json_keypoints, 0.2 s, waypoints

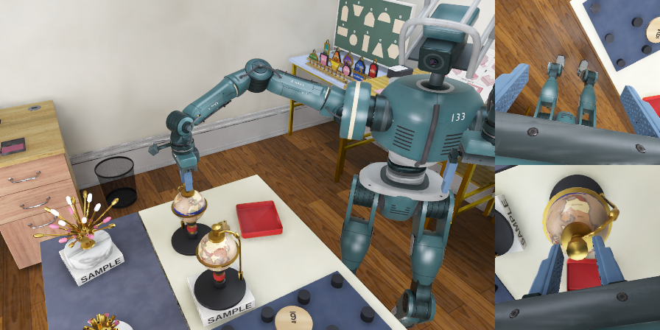R 325 -682 1024, 0 0 -100, -76 -65 0, 36. L 479 44 1256, 0 0 -100, 0 -100 0, 110. Base. Camera 1189 -229 1723, -80 -24 -55, -28 96 -1
{"right": {"points": [325.2, -682.0, 1143.6, 346.4, -664.1, 1023.6, 304.2, -700.6, 1023.7]}, "left": {"points": [478.5, 43.6, 1376.3, 478.5, -21.4, 1256.3, 478.6, 108.6, 1256.3]}, "base": [0.0, 0.0, 0.000]}

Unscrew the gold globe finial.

{"right": {"points": [325.3, -681.6, 1138.7, 342.3, -667.3, 1018.6, 308.3, -696.8, 1018.8]}, "left": {"points": [478.6, 43.7, 1376.3, 478.6, -21.3, 1256.3, 478.7, 108.7, 1256.3]}}
